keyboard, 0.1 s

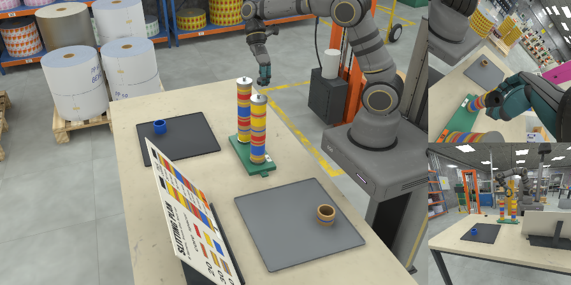R 130 569 1113, 0 100 0, 13 0 -99, 33, tips 13 15 104, 18 60 105, 3 61 105. Base. Camera 1646, -3 59 81, 100 5 0

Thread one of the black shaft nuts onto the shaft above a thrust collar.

> a11 r3 s18 q3 x15
